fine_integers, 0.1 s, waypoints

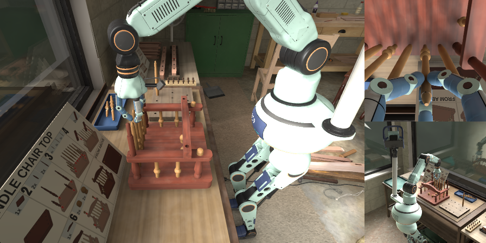R 570 159 234, 0 0 -100, 50 87 0, 8, tips 0 -10 146, 10 6 147, -11 7 146. Base. Camera 439 707 633, -3 -79 -61, -100 3 1
57009,15869,23369,8144,30316,-32,756,0,-1024,14627,994,604,14651,-1149,704,14627,0,0,0

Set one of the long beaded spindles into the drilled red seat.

57025,15765,21852,8139,30331,1,0,0,-308,14291,-306,105,13951,29,152,14023,10,22,-3
